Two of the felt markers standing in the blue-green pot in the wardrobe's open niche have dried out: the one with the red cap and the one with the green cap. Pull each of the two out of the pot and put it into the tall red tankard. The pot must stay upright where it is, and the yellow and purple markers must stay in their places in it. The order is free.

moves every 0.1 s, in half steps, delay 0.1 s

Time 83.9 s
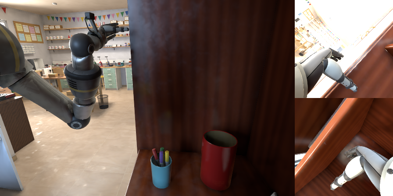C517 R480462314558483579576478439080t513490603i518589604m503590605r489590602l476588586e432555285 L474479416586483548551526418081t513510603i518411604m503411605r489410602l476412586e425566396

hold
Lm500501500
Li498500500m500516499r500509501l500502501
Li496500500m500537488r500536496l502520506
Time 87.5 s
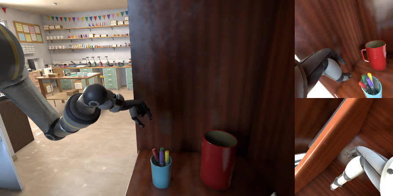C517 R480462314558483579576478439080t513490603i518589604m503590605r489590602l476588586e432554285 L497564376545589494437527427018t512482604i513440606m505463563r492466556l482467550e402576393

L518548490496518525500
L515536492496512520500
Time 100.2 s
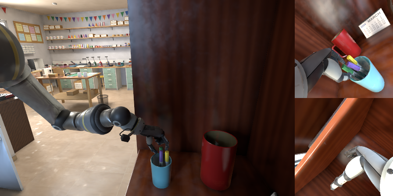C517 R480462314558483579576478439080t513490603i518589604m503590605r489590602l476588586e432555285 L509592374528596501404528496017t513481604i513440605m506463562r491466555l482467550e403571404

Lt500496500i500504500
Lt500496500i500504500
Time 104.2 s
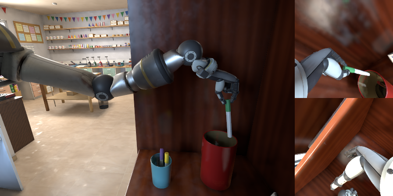C517 R480462314558483579576478439080t513490603i518589604m503590605r489590602l476588586e432555285 L564542367521598507402521501004t513472604i514450605m506462553r492464547l482465543e460532383

hold
hold
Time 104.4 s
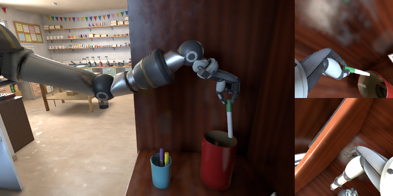C517 R480462314558483579576478439080t513490603i518589604m503590605r489590602l476588586e432555285 L564542367521598507402521501004t513472604i514450605m506462553r492464547l482465543e461531383

L500508503509500498500
L500522503514500495500
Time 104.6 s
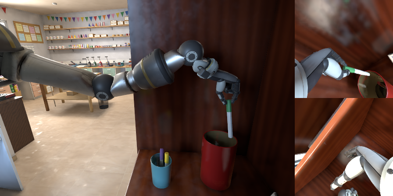C517 R480462314558483579576478439080t513490603i518589604m503590605r489590602l476588586e432555285 L564542367521598508402521501004t513472604i514450605m506462553r492464547l482465543e461531383

L501550502514500495500
L501576502511500498500
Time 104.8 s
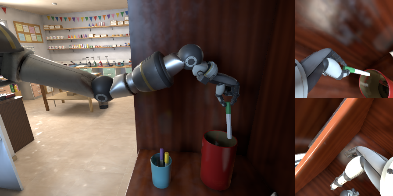C517 R480462314558483579576478439080t513490603i518589604m503590605r489590602l476588586e432555285 L564545367523596513403523502004t513472604i514450605m506462553r492464547l482465543e460533383

L500592500
L499596498
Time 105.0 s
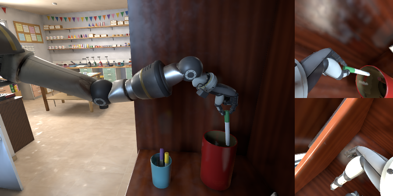C517 R480462314558483579576478439080t513490603i518589604m503590605r489590602l476588586e432555285 L564554367523596517403523503004t513472604i514450605m506462553r492464547l482465543e459536382

L499596498
L500594500
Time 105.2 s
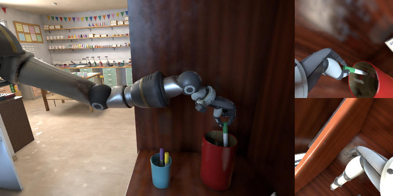C517 R480462314558483579576478439080t513490603i518589604m503590605r489590602l476588586e432555285 L564565367523596517403523503004t513472604i514450605m506462553r492464547l482465543e457540382

L500584500
L500572500
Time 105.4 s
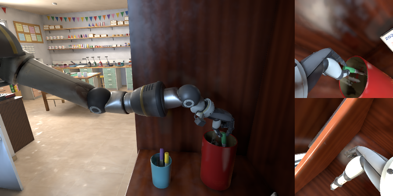C517 R480462314558483579576478439080t513490603i518589604m503590605r489590602l476588586e432555285 L564575367523596517403523503004t513472604i514450605m506462553r492464547l482465543e455543380

L500558500
L500548500
